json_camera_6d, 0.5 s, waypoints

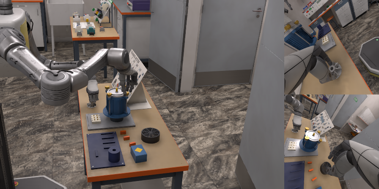R -74 -19 1564, -3 90 43, 43 -37 82, 28, tips 15 29 134, 26 73 135, 7 73 135, -11 43 71. L -322 57 2060, -4 90 43, -35 -41 84, 12, tips 15 -30 134, 17 -68 135, 7 -47 74, -11 -43 65. Base. Camera 963, 4 -90 -43
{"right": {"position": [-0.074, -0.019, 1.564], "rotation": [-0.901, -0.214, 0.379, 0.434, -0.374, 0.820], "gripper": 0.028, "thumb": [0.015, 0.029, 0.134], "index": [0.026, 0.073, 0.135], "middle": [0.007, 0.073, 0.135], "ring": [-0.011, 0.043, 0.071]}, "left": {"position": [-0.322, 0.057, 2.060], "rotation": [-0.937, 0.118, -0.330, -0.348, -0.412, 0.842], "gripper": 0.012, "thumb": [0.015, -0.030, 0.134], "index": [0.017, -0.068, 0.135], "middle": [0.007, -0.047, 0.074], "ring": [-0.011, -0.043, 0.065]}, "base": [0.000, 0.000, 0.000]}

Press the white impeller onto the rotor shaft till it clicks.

{"right": {"position": [-0.074, -0.019, 1.564], "rotation": [-0.900, -0.214, 0.379, 0.434, -0.374, 0.820], "gripper": 0.028, "thumb": [0.015, 0.028, 0.135], "index": [0.026, 0.073, 0.135], "middle": [0.007, 0.073, 0.136], "ring": [-0.011, 0.044, 0.071]}, "left": {"position": [-0.318, 0.033, 2.045], "rotation": [-0.937, 0.118, -0.330, -0.348, -0.413, 0.842], "gripper": 0.000, "thumb": [0.016, -0.041, 0.131], "index": [0.018, -0.057, 0.132], "middle": [0.007, -0.047, 0.069], "ring": [-0.011, -0.045, 0.061]}, "base": [0.000, 0.000, 0.000]}
